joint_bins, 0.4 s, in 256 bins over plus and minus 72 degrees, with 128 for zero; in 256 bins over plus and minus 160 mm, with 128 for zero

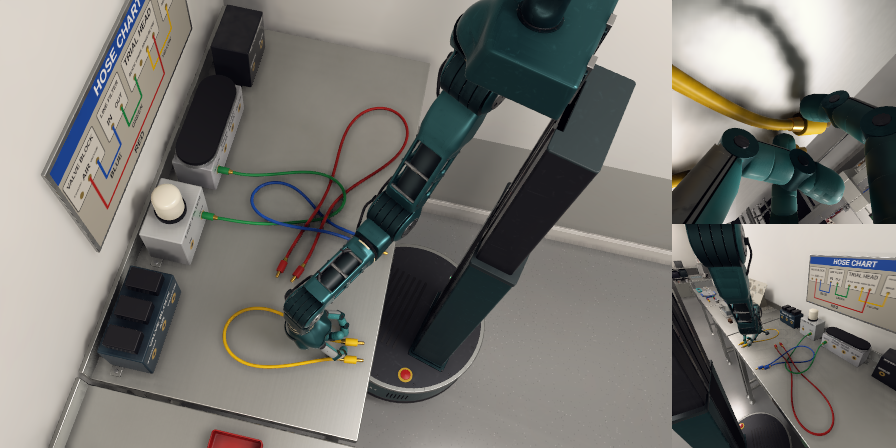R joints -75 22 69 -3 -88 -129, 114 376 10, -54 -24 -80, -73 -33 59, 32, tips 0 30 106, 19 11 152, -19 11 153. Torso joints 838. Base. Camera 5 755 1440, 16 -40 -90, -88 -47 5

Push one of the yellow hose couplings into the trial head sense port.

128 128 128 128 128 128 50 128 128 128 123 125 127 133 125 127 128 128 128 128
